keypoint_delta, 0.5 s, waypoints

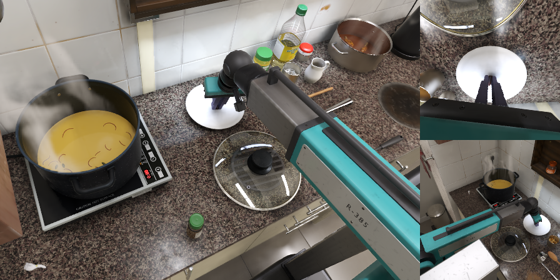R 117 781 659, -6 95 30, -98 -1 -19, 10. Camera 807, 10 83 55, 99 -12 0

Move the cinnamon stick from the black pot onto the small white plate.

R499506500496500498505500500
